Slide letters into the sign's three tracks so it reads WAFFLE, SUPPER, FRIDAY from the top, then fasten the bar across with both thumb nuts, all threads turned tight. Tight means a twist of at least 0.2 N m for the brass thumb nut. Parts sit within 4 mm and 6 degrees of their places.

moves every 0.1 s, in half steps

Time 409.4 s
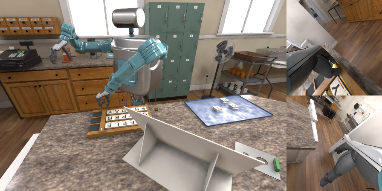C529 R355557486500600500442500418096t515488623i521606624m504606625e356548567 L433622436501600500599499487008t517469624i515436625m507456565e507529406

L499498496500562502500t498487496m500499498
L495498495500536502500
L495498495500524502500i502511497m500499499
L494498497500522500500e482492509
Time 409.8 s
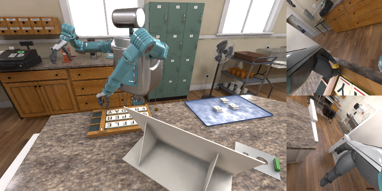C529 R355557487500600500442500418096t515488623i521606624m504606625e356548567 L433622436499600500592501462009t517470624i516437625m507455563e499519412

L497498495500520500500t499485495i502512496
L499500496500524498500t498485495
L499500496498524498500
L497498495498522500500t498484495
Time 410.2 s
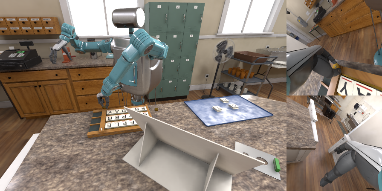C529 R355557487500600500442500418096t515488623i521606624m504606625e356548567 L434622435500600500584500446009t517469624i516437624m507455563e498520412

L497498495500522500500t499482494i502515495
L494500497500542500500t499481494i502516495
Re500500500 L494498499500574502500t499480493i502517494e487542494
L494498499500596502500e487570490
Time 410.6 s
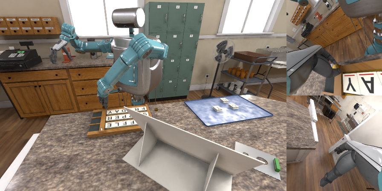C529 R355557486500600500442500418096t515488623i521606624m504606625e356548567 L434622435500600500556501417009t517470624i516438624m507455563e497524411

L494498497500600500500t499482494i502513496e479588494
L492498497498588500500t499491497i501506498e471578505
L492498499498572500500t499500500i501500500e467560513
L494498499500546500500t499501500i500499500e476536512
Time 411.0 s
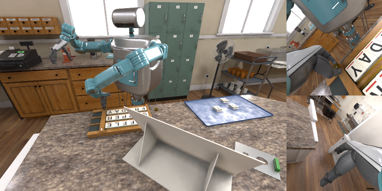C529 R355557487500600500442500418096t515488623i521606624m504606625e356548567 L434622435500600500499500400011t519471624i516436625m507455563e492540412

L496500499500520500500t498502500
L496500501t498502500i499499500
Lt499503500i500498500
Li500497500
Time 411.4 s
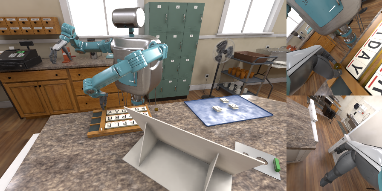C529 R355557486500600500442500418096t515488623i521606624m504606625e356548567 L433622435500600500495500400015t517474624i516434625m507455563e490542413

Lt499499500i500501500
Lt499504500i500496500m500501504
L500498500t499504500m500501506
L500494500m500500507
L500492500i499498501m500500506
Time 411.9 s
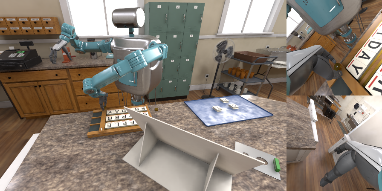C529 R355557486500600500442500418096t515488623i521606624m504606625e356548567 L433622435500600500495500400020t516478624i516429625m507456568e490541412

L500488500t499501500m499500505
L500484500i500499500
L500484500m500500502
L500486500
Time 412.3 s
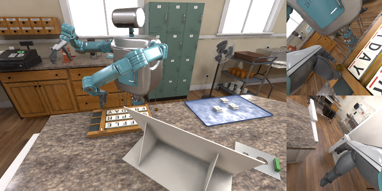C529 R355557486500600500442500418096t515488623i521606624m504606625e356548567 L433619435500600500495500400022t515479624i515428625m506456573e491540412

Lm500500501
hold
L500500500
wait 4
L502506500t500499500
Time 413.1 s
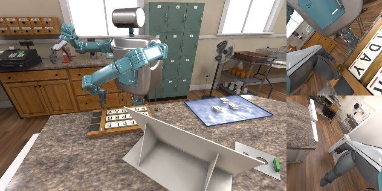C529 R355557486500600500442500418096t515488623i521606624m504606625e356548567 L433618435500600500495500400022t515479624i515428625m506456574e491539412

L502512498t500495499i500504499m500500499
L500516498t500499500i500501500m500500501
L500516500t500497500i500502500m500500499
L500512500t500502500i500499500m500500501
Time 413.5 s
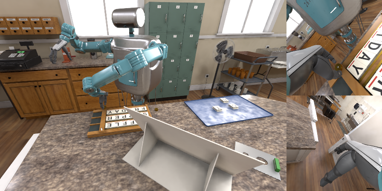C529 R355557486500600500442500418096t515488623i521606624m504606625e356548567 L433620435500600500495500400019t515476624i515429625m506457574e491541412

L500508500500498500500t500501500i500501500
L500506500500488500500t500501500e511508494
L500504500500472500500e531510485
L500502500500442500500
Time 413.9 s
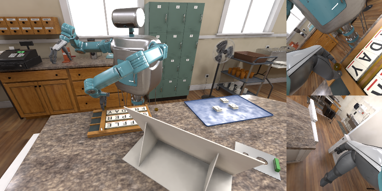C529 R355557486500600500442500418096t515488623i521606624m504606625e356548567 L433622435500600500505500400019t515477624i516430625m506457575e493543411

L500500500500412500500
L500500500500398502500
L500498500500402502500
L502498500502432502500
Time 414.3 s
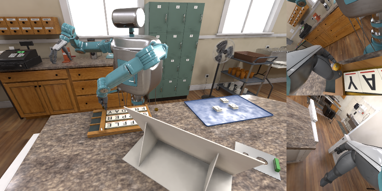C529 R355557486500600500442500418096t515488623i521606624m504606625e356548567 L433622435500600499567499426019t515477624i516430625m506457575e505534406

L500498500502466500500
L500500498500482500500
L500500500500486500500
L500500500500486500500
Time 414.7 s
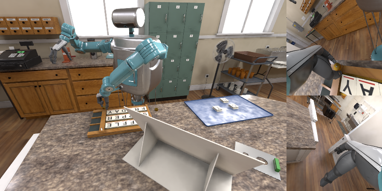C529 R355557486500600500442500418096t515488623i521606624m504606625e356548567 L433622435500600500580500439019t515477624i516430625m506457575e505528407

L500500502500486500500
L500500500500484500500
L502500500500484500500
L500500500500486500500
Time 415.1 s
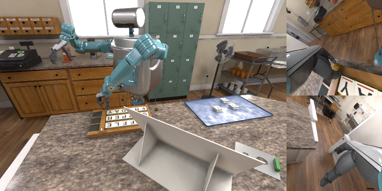C529 R355557486500600500442500418096t515488623i521606624m504606625e356548567 L433622435500600500587500450019t515477624i516430625m506457575e503524409

L500500500500486500500
L500500500500486500500
L500498502500486500500
L497498504502486500500
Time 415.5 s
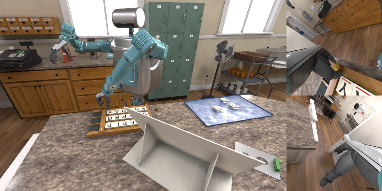C529 R355557486500600500442500418096t515488623i521606624m504606625e356548567 L433622435500600500591500460019t515477624i516430625m506457575e500520411

L498500500500484500500e486484510
L501502496498478500500e497492504
L503502496498472500500
L505502497498466498500
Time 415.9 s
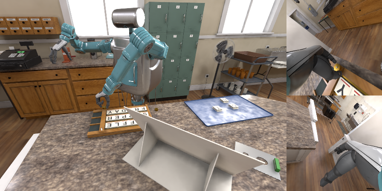C529 R355557486500600500442500418096t515488623i521606624m504606625e356548567 L433622435499600500597501474019t515477624i516430625m506457575e499518412

L504502499500468498500
L500500502500470500500
L500500502500470500500e505508495
L500500502500464500500e510520489
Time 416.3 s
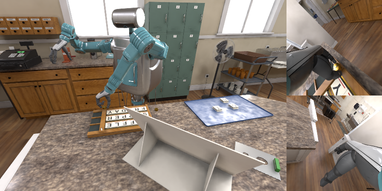C529 R355557486500600500442500418096t515488623i521606624m504606625e356548567 L433622435500600500600500497019t515477624i516430625m506457575e499519412

L498500500500438502500e518550479
L498500500500410502500t500498500i500502500e514582476
L502500500500398498500t500496500i500503500m500500499
L502500498500402498500t501487498i501511498m500500497
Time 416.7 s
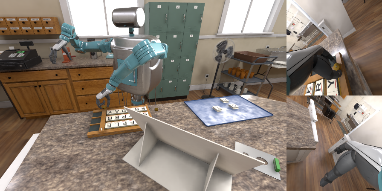C529 R355557486500600500442500418096t515488623i521606624m504606625e357547567 L433622435500600501585499553017t515475624i516431625m506457574e500532409

L500500500498426500500t500496500i500503500m500499500
L498500502498456502500t499501501i499497501m500500501e474528508
L498500500498494502500t501488497i501512497m500500499e503522496
L500502500500530500500t503473490i504527490m500500497
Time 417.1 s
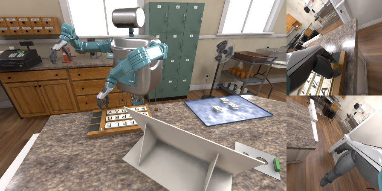C529 R355557487500600500442500418096t515488623i521606624m504606625e356548567 L433622435500600500562500579011t515471624i516434625m506457573e495538410

L500500498500564500500t504465485i506534485m500500497
L498500500500588500500t503470487i504529487m500500497e556466481
L498500500500600500500t503473489i504526489m500500497e540448492
L500498500500602500500t502476491i503523491m500500497e520436503
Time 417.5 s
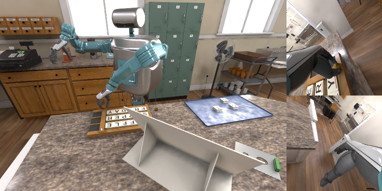C529 R355557486500600500442500418096t515488623i521606624m504606625e356548567 L433622435501600500595500531008t516469624i516436625m506456569e504532407

L498500500502600500500t501478492i502521492m500500497
L498500500502594500500t499482494i503518494m500500497
L500498500502568502500t499484495i503515495m500500497
L498498500502542502500t499486496i502513496m500500497
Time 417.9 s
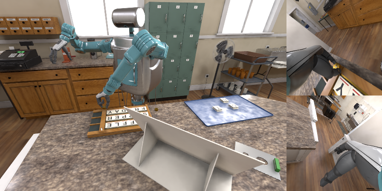C529 R355557486500600500442500418096t515488623i521606624m504606625e357548567 L433622435500600500595500468009t517470624i515436625m506456565e500520411

L498498500500528500500t499487496i502512496m500499498e484490510
L498498500500526498500i502511497
L500500500498528498500t499487496m500499499
L500500500498528500500t499486496i502513496
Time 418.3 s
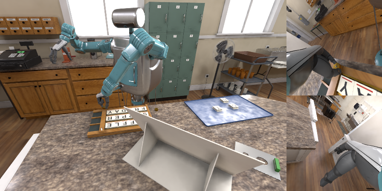C529 R355557486500600500442500418096t515488623i521606624m504606625e356548567 L433622435500600500586500449009t516470624i516436625m506455563e498519412

L500498500500526500500
L498498502502544500500e492516499
L496498501502574500500e489544490
L498498502500594500500e486570490
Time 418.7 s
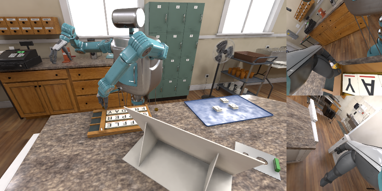C529 R355557486500600500442500418096t515488623i521606624m504606625e356548567 L433622435500600501562501422010t516471624i515437625m506455563e496524412

L498500502498600500500t499486496i502511497e481582495
L498500500500588500500t499493498i501506498e473576504
L498498500500570500500t500501500i499500500e468558511
L498500500500538500500i500499500e487540506
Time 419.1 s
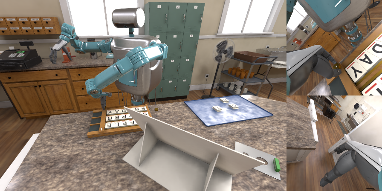C529 R355557486500600500442500418096t515488623i521606624m504606625e356548567 L433622435500600500503500400011t516471624i515436625m506455563e491539412

L500500500500502500500t500502500i500499500
L500500500500458500500t500502500i500498500
L500500500498422500500t500504500i500497500
L500500500500402500500
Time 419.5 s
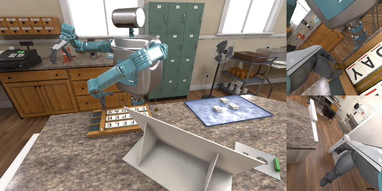C529 R355557486500600500442500418096t515488623i521606624m504606625e356548567 L433622435500600499528499404015t516474624i515433625m506455563e497539409

L500498502502396500500
L502498502502416500500m500501504
L502498500500450502500i500499500m500501506
L500500500500474502500m500500506
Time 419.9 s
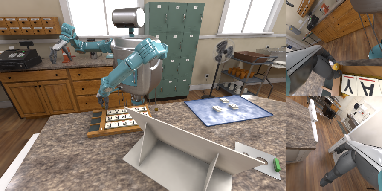C529 R355557487500600500442500418096t515488623i521606624m504606625e356548567 L433622435500600500577500436017t516476624i515431625m507456566e504528408

L500500500500480500500t499501500i500499500m500500504
L500500500500482500500i500499500
L500500500500482500500m500500502
L500500500500480500500m500500502
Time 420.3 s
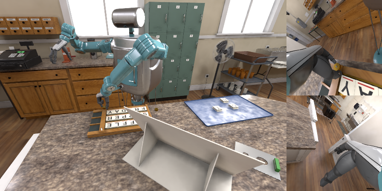C529 R355557486500600500442500418096t515488623i521606624m504606625e356548567 L433622435500600500585500447019t515477624i515430625m507456570e502524409

L500500500500480500500m500500502
L500500500500482500500m500500502
L498498502502482500500m500500502
L500500502500480500500
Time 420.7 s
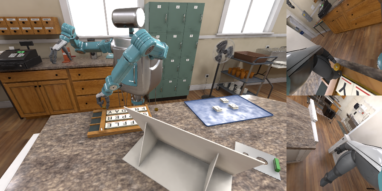C529 R355557486500600500442500418096t515488623i521606624m504606625e356548567 L433622435500600501592500460019t515477624i515430625m507456573e499520411

L500500500500478502500m500500502e495490505
L500500498498474500500e504498499
L503502496498470498500
L504502499500468498500
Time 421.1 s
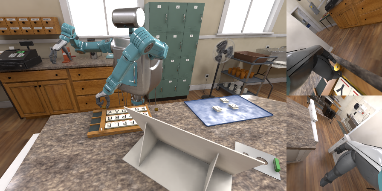C529 R355557486500600500442500418096t515488623i521606624m504606625e356548567 L433622435500600500597500477019t515477624i515430625m507456574e499518412

L502502500500470500500
L500500500500472500500
L500500500500472500500
L498500502500454500500e508524489
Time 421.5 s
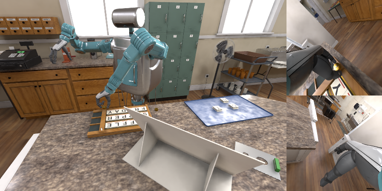C529 R355557486500600500442500418096t515488623i521606624m504606625e356548567 L433622435500600500600500496019t515477624i515430625m507456574e499519412

L498500502500424500500e520566475
L502500500500404500500t500498500i500501500e505582481
L504500499500398500500t501491498i501508498m500500498
L500500500498412500500t500495500i500504500m499500500
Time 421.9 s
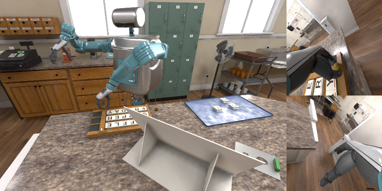C529 R355557486500600500442500418096t515488623i521606624m504606625e357547567 L433622435500600501580499560015t515474624i516432625m507456574e499533409

L498500500498436500500i500503501
Lt500499501i500496501m500500501e485524504
L500500500498508500500t501493498i501507498e513518492
L500500498498544500500t502478493i503523492m500500497e537500484
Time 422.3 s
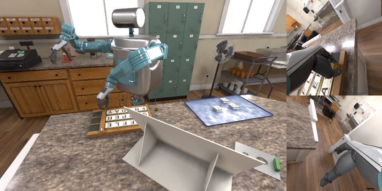C529 R355557487500600500442500418096t515488623i521606624m504606625e356548567 L433622435501600500563500577011t515470624i516433625m506457574e496539410

L498500500500576500500t504468486i505533486e552472480
L498500500502594500500t503469487i505530487m500500497e553458484
L498500500502602500500t503471488i505527489m500500497e537444494
L500500500502602502500t502474490i504524491m500500497e511436508
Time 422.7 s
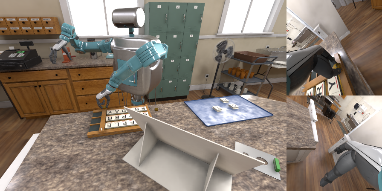C529 R355557486500600500442500418096t515488623i521606624m504606625e356548567 L433622435501600500597499524008t516469624i515437624m506456570e505531407

L500500502500600502500t502477491i504521492m500500497
L500500500500582500500t501481493i504519493m500500497
L498498500502554500500t500484495i503516495m500500497
L498498502502534500500t500486496i502514496m500500497
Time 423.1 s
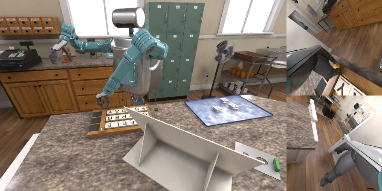C529 R355557486500600500442500418096t515488623i521606624m504606625e356548567 L433622435500600500594500466008t516469624i516436625m506456566e500520411

L498498502500526500500t500486496i501513496m500500497e487498506
L500500502500524498500t500487496i501512496m500499498
L500500500500526498500i501510497m500499498
L500500500500526500500m500499499
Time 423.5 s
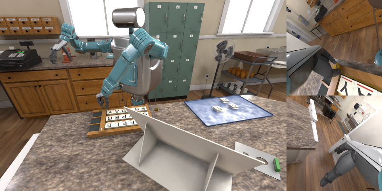C529 R355557486500600500442500418096t515488623i521606624m504606625e356548567 L433622435500600500586500448009t515470624i515436625m506455563e498520412

L500500500500526500500t501486496i502512496
L498500502500548500500
Re500500502 L497498504500578500500e487544494
L497498504500596500500t500484495i502514496e487570490
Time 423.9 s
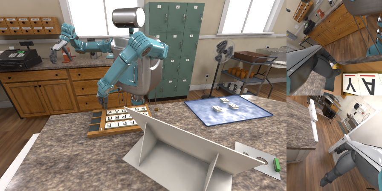C529 R355557486500600500442500418096t515488623i521606624m504606625e356548567 L433622435500600500561500420010t516471624i515437624m506455563e496524412

L500500502500598500500t501484495i502511497e481582495
L500500500500586500500t500493498i501505498e475574504
L500500500500568500500t500501500i500500499e474558510
L500500500500542500500t500502500i500499500
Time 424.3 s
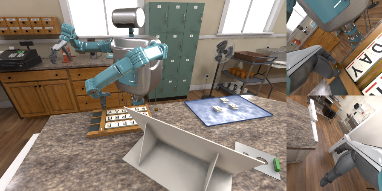C529 R355557486500600500442500418096t515488623i521606624m504606625e356548567 L433622435500600500502500400011t516471624i515435624m506455563e491539412

L500500502500518500500t500503500
Lt500503500i500499500
Lt500503500i500498500
hold
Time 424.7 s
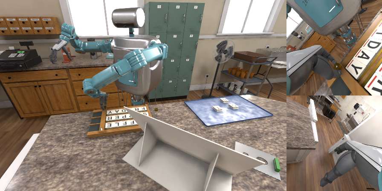C529 R355557486500600500442500418096t515488623i521606624m504606625e356548567 L433622435500600500494500400016t516475624i515433625m506455563e490541413

L498500500500492500500t500502500i500498500m500501503e513508494
L498500500500478500500i500498500m500501507e527512486
L502500498500450500500m500502507
L500500498500420500500i500498500m500500506
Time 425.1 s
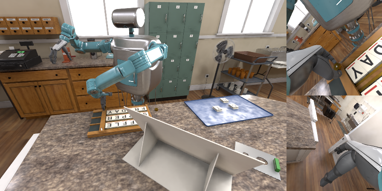C529 R355557486500600500442500418096t515488623i521606624m504606625e356548567 L433622435500600500521500402017t516476624i515431625m506457570e495542410

L500498500500400500500m500500505
L500498502500396500500m500500502
L502498500502420502500m500500502
L502498500502456502500
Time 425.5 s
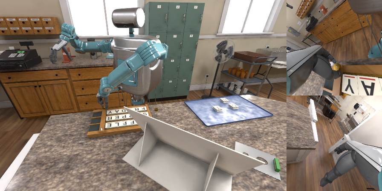C529 R355557487500600500442500418096t515488623i521606624m504606625e356548567 L433622435500600500575500434018t516476624i515430625m506457573e505531407

L500500500500478500500
L500500500500484500500
L500500500500484500500
L500500500500484500500
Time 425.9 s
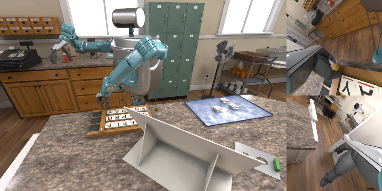C529 R355557486500600500442500418096t515488623i521606624m504606625e356548567 L433622435500600500583500444018t516476624i515430625m506457574e504526408

L500502500500484500500
L500500500500482500500
L500500500500482500500
L500500500500484500500
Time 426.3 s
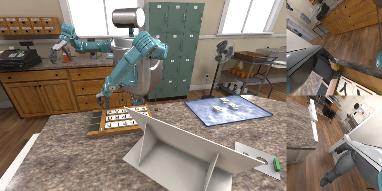C529 R355557486500600500442500418096t515488623i521606624m504606625e356548567 L433622435500600500590500456018t516476624i515430625m506457574e501522410

L500500502500484500500
L498498502500484500500
L498498500500482500500e491488507
L500500498498476500500e502496500
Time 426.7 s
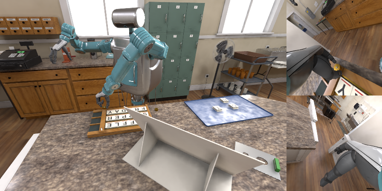C529 R355557486500600500442500418096t515488623i521606624m504606625e356548567 L432622435499600501594501466018t516476624i515430625m506457574e498518412

L505502497498470498500
L507504497498466498500
L504502499500470498500
L500500500500472500500
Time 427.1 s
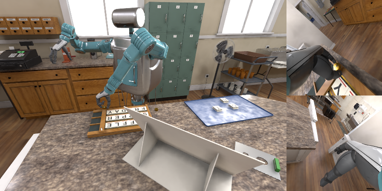C529 R355557486500600500442500418096t515488623i521606624m504606625e356548567 L433622435500600500599500489018t516477624i515430625m506457574e500519412

L498500500500472500500
L498500502500466500500
L498500502500440502500e511544484
L500500502500414502500t500498500e518580475
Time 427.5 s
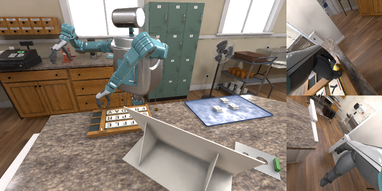C529 R355557487500600500442500418096t515488623i521606624m504606625e357547567 L433622435499600500597500526018t516477624i515430625m506457574e500523410

L504500499500400498500t500497500i500501500
L502500498500400498500t500489498i501510499m500500498
L498502502498422500500t500497500i500503500m500500501
L498500502498454502500t499498501i499502501e470534511
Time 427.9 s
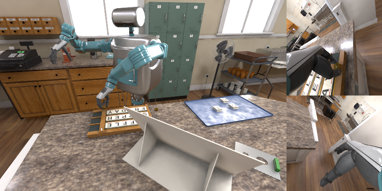C529 R355557487500600500442500418096t515488623i521606624m504606625e357547568 L433622435500600501563499578011t515471624i516434625m507457574e495536410

L500500500498492500500t501493498i501506498m500499500e500526498
L500500498500526500500t502478492i503522492m500500497
L498500498500560500500t504466485i506533485
L498500500500586500500t503468486i505530487m500500497e556466481
